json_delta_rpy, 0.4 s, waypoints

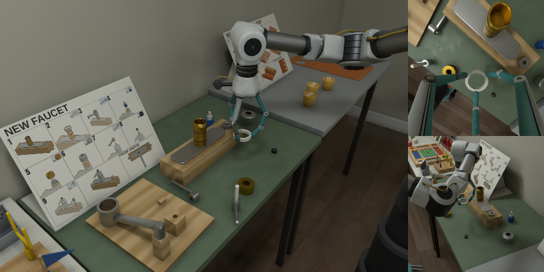R 504 -84 133, 0 0 -100, 17 -99 0, 51, tips 0 -30 198, 28 16 199, -29 16 199. Base. Camera 31 667 718, 53 -64 -56, -77 -64 0

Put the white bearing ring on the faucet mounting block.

{"arm": {"position": {"x": 111.6, "y": 44.5, "z": 59.3}, "rotation": {"roll": 0.4, "pitch": 0.5, "yaw": 0.0}, "grip": 0.21, "thumb": {"thumb_x": 0.0, "thumb_y": 18.9, "thumb_z": -4.2}, "index": {"index_x": -27.7, "index_y": -14.6, "index_z": -8.0}, "middle": {"middle_x": 28.0, "middle_y": -14.0, "middle_z": -8.0}}}
